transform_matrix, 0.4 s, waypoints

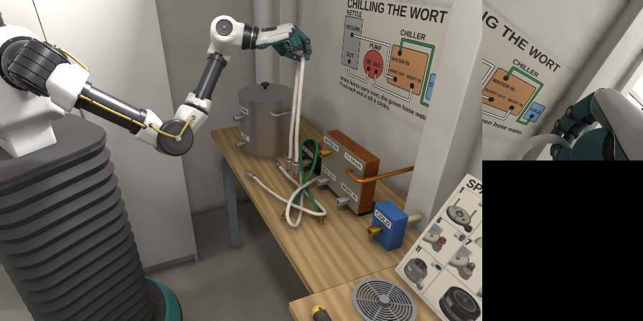R 562 -517 481, 44 -50 -74, 43 -61 67, 0, tips 16 42 123, 24 56 125, 6 56 125, -10 43 56, -22 42 51. Base. Camera -258 -1028 726, 63 59 -51, 66 -75 -5
matrix: 0.789 0.428 0.440 0.562 0.612 -0.609 -0.504 -0.517 0.052 0.668 -0.743 0.481; gripper: 0.000; thumb: 0.016 0.042 0.123; index: 0.024 0.056 0.125; middle: 0.006 0.056 0.125; ring: -0.010 0.043 0.056; little: -0.022 0.042 0.051
base: 0.000 0.000 0.000

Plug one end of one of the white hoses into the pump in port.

matrix: 0.789 0.429 0.440 0.562 0.612 -0.609 -0.505 -0.517 0.051 0.668 -0.743 0.482; thumb: 0.020 0.074 0.106; index: 0.020 0.039 0.118; middle: 0.005 0.038 0.115; little: -0.021 0.042 0.051
